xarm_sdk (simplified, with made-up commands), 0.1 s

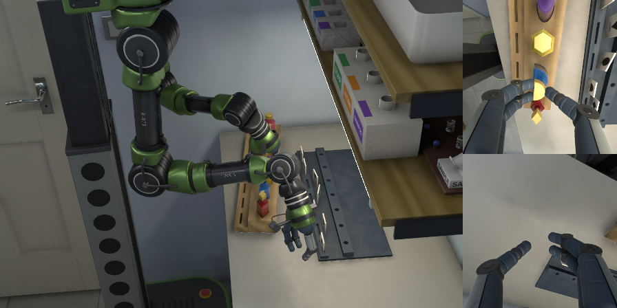R 395 -380 940, 1 0 -100, -38 93 0, 27, tips 0 -23 146, 12 22 147, -12 21 146. L 362 -45 942, -3 1 -100, 97 -25 -3, 14, tips 0 16 144, 12 -16 146, -12 -16 146. Base. Camera 113 -1528 2108, 8 81 -59, 99 -14 -5
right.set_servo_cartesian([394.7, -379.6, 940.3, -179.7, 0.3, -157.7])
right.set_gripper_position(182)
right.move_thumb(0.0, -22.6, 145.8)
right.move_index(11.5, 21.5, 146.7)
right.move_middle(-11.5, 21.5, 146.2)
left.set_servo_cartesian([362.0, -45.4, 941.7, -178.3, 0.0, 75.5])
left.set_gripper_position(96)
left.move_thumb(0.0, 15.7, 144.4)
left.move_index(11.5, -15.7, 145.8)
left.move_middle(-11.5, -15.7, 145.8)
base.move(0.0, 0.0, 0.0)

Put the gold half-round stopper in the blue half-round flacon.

right.set_servo_cartesian([394.6, -379.3, 940.5, -179.7, 0.3, -157.7])
right.set_gripper_position(177)
right.move_thumb(0.0, -22.5, 145.8)
right.move_index(11.5, 21.4, 146.8)
right.move_middle(-11.5, 21.6, 146.1)
left.set_servo_cartesian([361.8, -45.2, 934.2, -178.5, -0.1, 75.4])
left.set_gripper_position(0)
left.move_thumb(0.0, 5.4, 140.3)
left.move_index(11.5, -6.6, 142.5)
left.move_middle(-11.5, -6.7, 142.5)
base.move(0.1, -0.1, 0.0)
